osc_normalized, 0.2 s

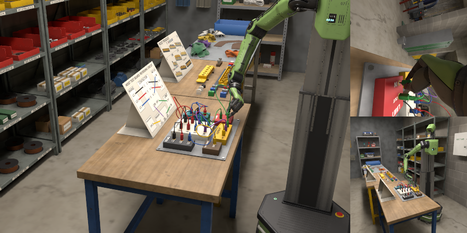R 193 -432 867, 60 -33 -73, 57 82 10, 1, tips 13 35 125, 16 57 126, 7 45 63, -10 43 56. Base. Camera 2055 103 1676, -84 -38 -40, -42 91 1

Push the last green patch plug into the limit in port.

[-0.003, -0.001, -0.013, 0.007, -0.001, -0.018, 1.00, 0.001, 0.016, -0.002, 0.000, -0.013, 0.000, 0.000, 0.000, 0.000, 0.000, 0.000, 0.000, 0.000, 0.000, 0.000]
